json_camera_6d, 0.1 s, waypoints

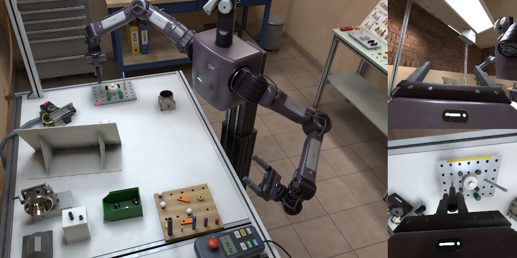R -542 -319 2055, -3 76 65, 95 -17 24, 19. L 208 145 1318, -74 -65 -15, 38 -60 71, 110. Base. Camera 1282, 3 -76 -65
{"right": {"position": [-0.542, -0.319, 2.055], "rotation": [-0.296, -0.630, 0.718, 0.955, -0.174, 0.242], "gripper": 0.019}, "left": {"position": [0.208, 0.145, 1.318], "rotation": [0.551, -0.471, -0.689, 0.377, -0.597, 0.708], "gripper": 0.110}, "base": [0.000, 0.000, 0.000]}

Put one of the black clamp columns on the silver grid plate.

{"right": {"position": [-0.543, -0.309, 2.064], "rotation": [-0.296, -0.631, 0.717, 0.955, -0.171, 0.243], "gripper": 0.010}, "left": {"position": [0.207, 0.145, 1.318], "rotation": [0.548, -0.471, -0.691, 0.378, -0.598, 0.707], "gripper": 0.110}, "base": [0.000, 0.000, 0.000]}
